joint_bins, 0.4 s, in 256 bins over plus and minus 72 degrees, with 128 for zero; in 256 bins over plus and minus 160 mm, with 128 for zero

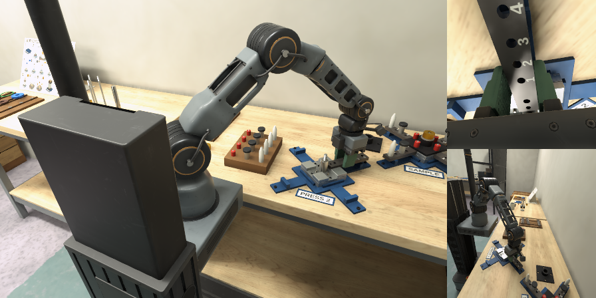R joints 43 42 90 -1 49 2, 429 -350 905, -1 0 -100, -70 -72 1, 30. Torso joints 515. Base. Camera -430 -374 1465, 74 40 -54, 45 -89 -5

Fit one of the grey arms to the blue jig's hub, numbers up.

128 130 127 129 127 128 56 128 128 128 128
